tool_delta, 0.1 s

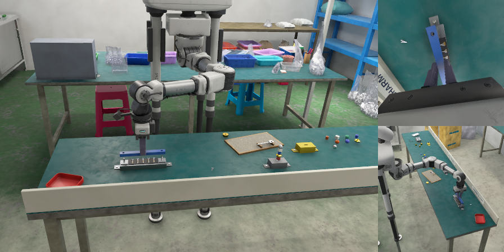R -146 579 959, 0 100 -1, -16 1 99, 17. Base. Camera 1502, 2 44 90, 100 -4 0

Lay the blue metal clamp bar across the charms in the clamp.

R499501504501501500495
